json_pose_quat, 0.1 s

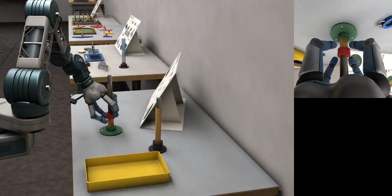R 498 108 81, 51 -19 -84, 81 45 39, 57, tips 0 -38 157, 38 0 157, 0 38 157, -38 0 157. Base. Camera 107 -1155 642, 38 86 -35, 91 -40 1
{"arm": {"position": [0.498, 0.108, 0.081], "rotation": [0.275, 0.523, 0.805, 0.061], "gripper": 0.057, "thumb": [0.000, -0.038, 0.157], "index": [0.038, 0.000, 0.157], "middle": [0.000, 0.038, 0.157], "ring": [-0.038, 0.000, 0.157]}, "base": [0.000, 0.000, 0.000]}

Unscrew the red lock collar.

{"arm": {"position": [0.499, 0.110, 0.081], "rotation": [0.284, 0.698, 0.657, -0.008], "thumb": [0.000, -0.039, 0.157], "index": [0.039, 0.000, 0.157], "middle": [0.000, 0.039, 0.157]}}
